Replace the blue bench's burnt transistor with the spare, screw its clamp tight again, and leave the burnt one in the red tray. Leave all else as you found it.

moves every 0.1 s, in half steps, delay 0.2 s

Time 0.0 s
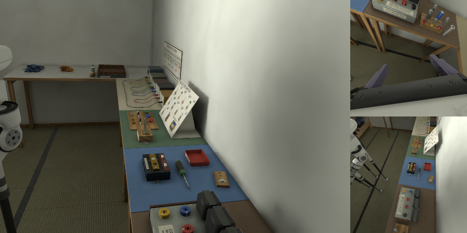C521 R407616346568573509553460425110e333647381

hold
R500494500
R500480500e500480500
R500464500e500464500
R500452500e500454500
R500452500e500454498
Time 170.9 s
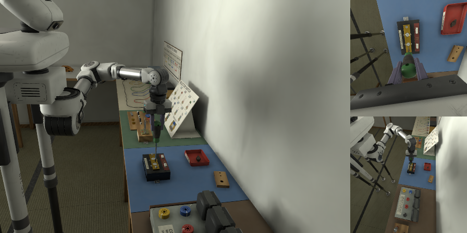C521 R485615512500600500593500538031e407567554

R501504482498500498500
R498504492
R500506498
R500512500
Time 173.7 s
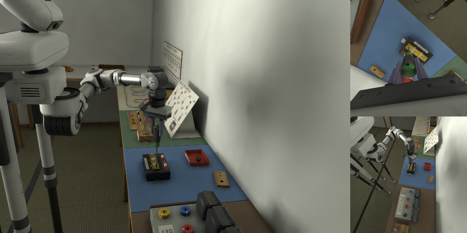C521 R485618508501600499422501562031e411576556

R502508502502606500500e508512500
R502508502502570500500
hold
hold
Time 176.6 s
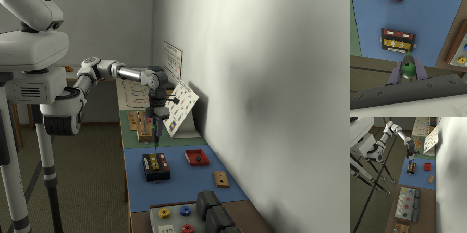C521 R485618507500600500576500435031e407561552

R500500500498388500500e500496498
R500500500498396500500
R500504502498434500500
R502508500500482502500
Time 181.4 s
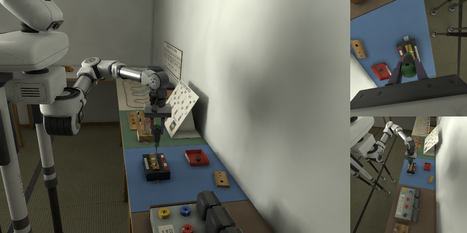C521 R485618508500600499407500463031e407562553

R500500500498388502500e500494498
R498500498498388500500e500502500
R498500498498388500500e498496498
R500500496498388500500e502506502
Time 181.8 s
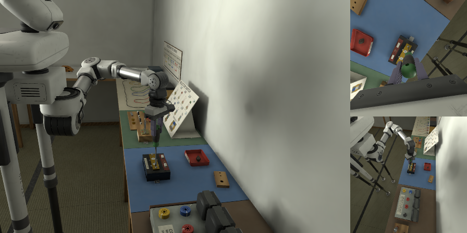C521 R484618508500600500463500407031e407561552

R504500498498386502500e502496500
R504500498498388502500e506504502
R500500496500388500500e502496498
R500500498500388500500e502504500
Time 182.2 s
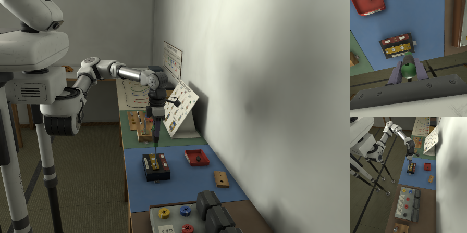C521 R485618507500600500544500410031e407561552

R502500500498386502500e500494498
R504500500498386502500e504502502
R500500500498388500500e502494496
R500500500498396500500e498494498
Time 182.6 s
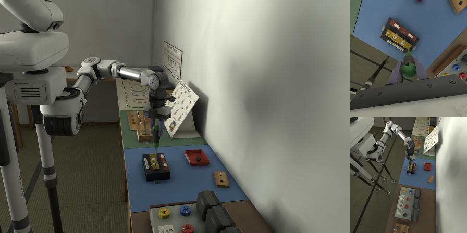C521 R485618507500600500596500471031e408561552

R500504502498434500500e504506500
R504508498500482502500e510526510
R502508498500542502500e512538512
R496506500500588500500e506536510
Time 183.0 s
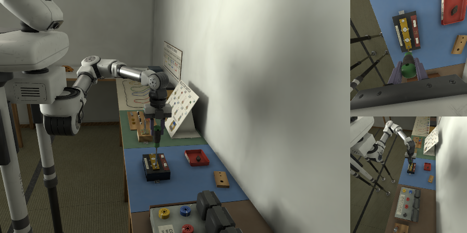C521 R485618507501600500595499530031e408562553

R496506498500608500500
R496506500500614500500
R498506500500616502500
R498506502500614502500
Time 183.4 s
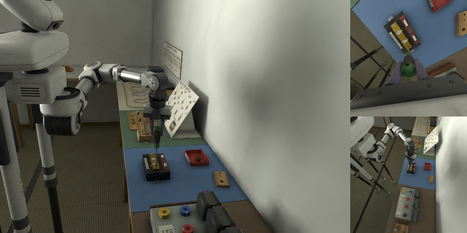C521 R485618507501600501595500470031e410569555

R496506502500614500500
R496506502500614500500e496510502
R500506502500616502500
R498506500502616502500e502510502
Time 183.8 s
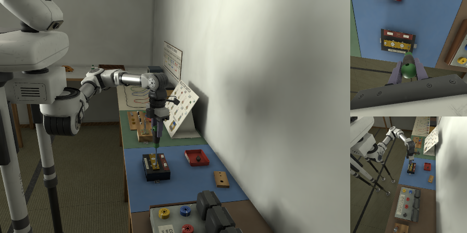C521 R485618507501600500543500410031e411575556

R496506502502614500500e494498500
R496506504500614500500
R500506502502616502500e500496500
R502506502502616502500e504494498
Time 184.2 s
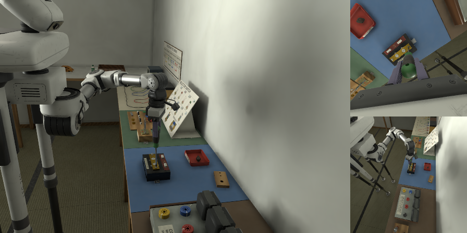C521 R484619508502600500453501412031e410577556

R502506502502614502500e504502500
R502506502502614502500e504500500
R502506500502616502500
R500506500502616500500e500494498
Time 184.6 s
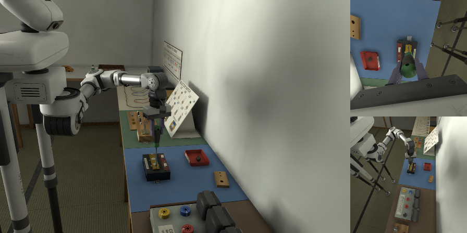C521 R485619508501600500406501465031e411576556

R500506500502614500500e498496500
R500506500502614500500e504506500
R500506500502616500500e504498498
R504506498502616502500
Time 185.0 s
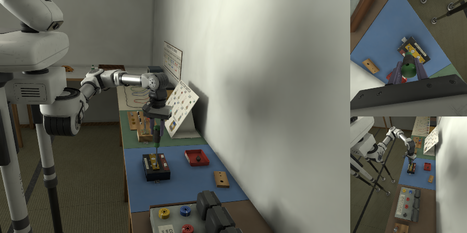C521 R485619508501600500411501545031e411576556

R504506498502614502500e504502502
R500506498502606500500e498496500
R500506500500568500500
R498506500500528500500
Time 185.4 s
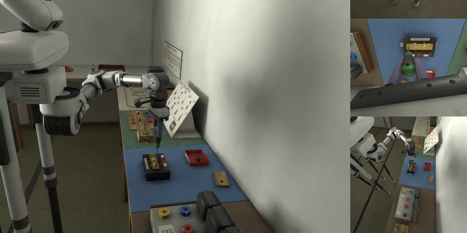C521 R486619508500600500472500596031e412576556

hold
hold
R500500500
R502496500500494502500
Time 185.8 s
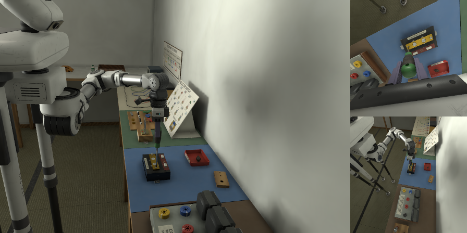C521 R486619508501600500492500600031e412576556

R502494500500456502500
R498496502498414500500e488462492
R498498504498392500500
R498500504498388500500
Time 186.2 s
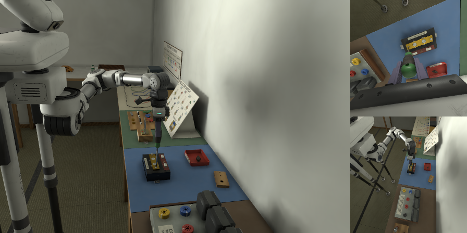C521 R486618508500600500471500596031e411572555

R496500502498388500500
R496500500498388500500
R498498500498388502500e494470490
R498500500498388502500e500482492
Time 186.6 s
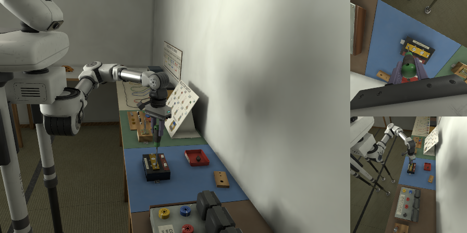C521 R485618508501600500410501544031e407563553

R500500498500388502500e500496500
R496500498500388500500e498500500
R496500500498388500500e500500498
R500500500498386502500e498496500
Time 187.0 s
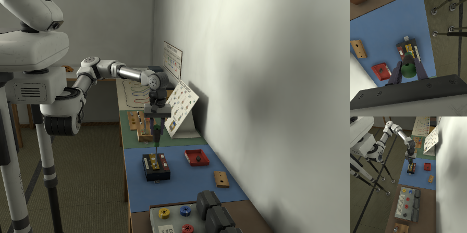C521 R485618508500600500407500464031e407561552

R500500498498386502500e504502500
R500500496500388502500e502502502
R498500496500388500500e502502500
R498500498498388500500e500496498
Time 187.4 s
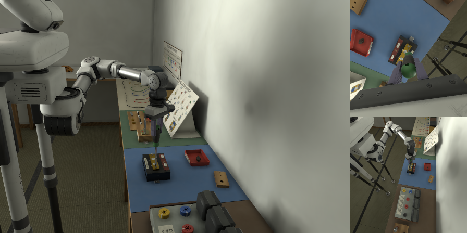C521 R485618508500600500464500407031e407561552

R502500498498388502500e500500502
R502500498498388502500e504496498
R500500498498388500500e500502500
R500500498498386500500e500500500
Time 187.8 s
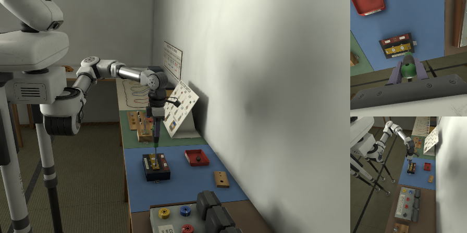C521 R485618507500600500543500410031e407561552

R504500500498386502500e506510504
R504500500498388502500e506500500
R502500500498388500500e504504500
R500500500498394500500e500498498
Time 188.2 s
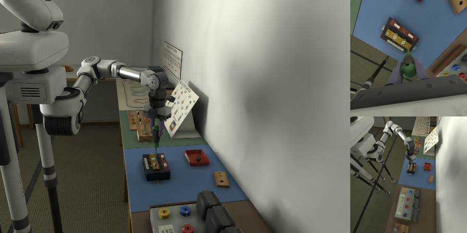C521 R485618507500600500596500471031e408561552

R500504498500434500500
R502508498500482502500
R500508498500542502500
R496506500500588500500
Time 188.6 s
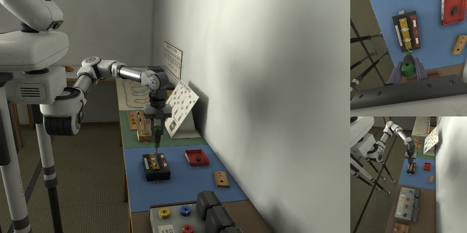C521 R485618507501600501595499530031e408560552

R496506500500610500500
R498506500500614502500e506538512
R498506500500614502500
R498506502500614502500
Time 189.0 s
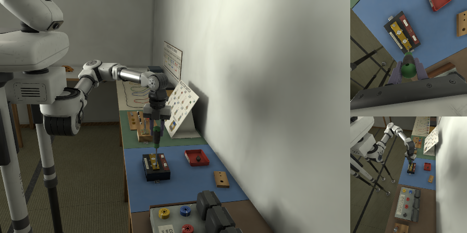C521 R485619507501600501595500470031e409567554

R496506502500614500500
R496506502500616500500
R498506504500616502500e502512502
R498504502502614502500
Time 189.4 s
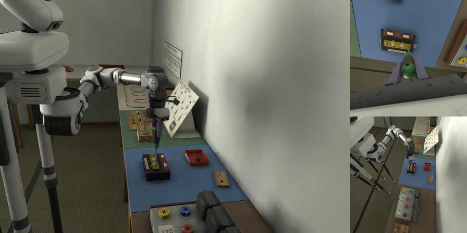C521 R485619507501600500543500410031e410576556

R500504502502614502500e498500502
R500506502502616502500e500498500
R500506502502614502500
R498506502502614500500e498500500
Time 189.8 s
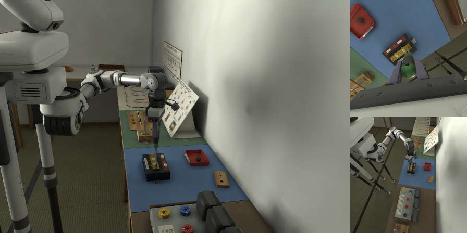C521 R485619508501600500453500412031e410575556

R502506502502616502500e500500502
R502504502502616502500e500494500
R502506502502614502500e502498500
R500506502502614500500
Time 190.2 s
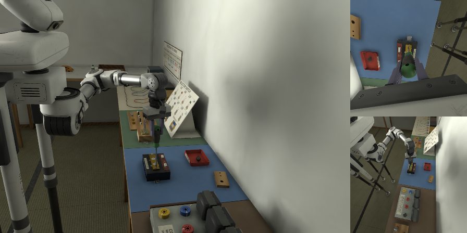C521 R485619508501600500406501465031e411576556

R500506500502614500500e500498500
R504506500502614502500e504496500
R504506500502614502500e508504500
R502506500502616500500e502500500
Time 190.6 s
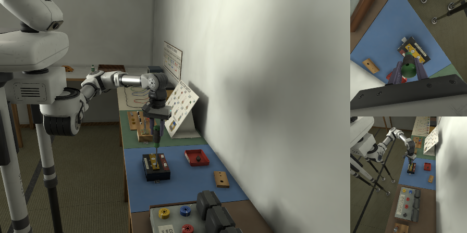C521 R485619508501600500411501545031e411576556

R500506498502616500500
R500506498502608500500e506506500
R500506498502570500500
hold
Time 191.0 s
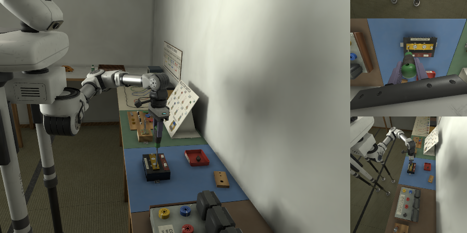C521 R486619508500600500472500596031e412577556

hold
hold
R500500500
R502496500500494502500
R502494504498456502500e492472496
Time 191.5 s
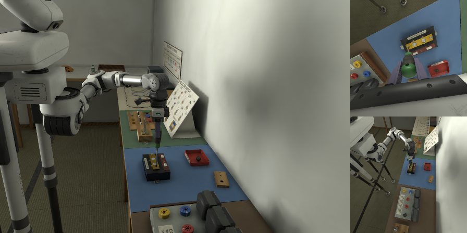C521 R486619507500600500492500600031e412577556

R498496504498414500500
R496498500500392500500
R498500498500388500500
R498500502498388500500
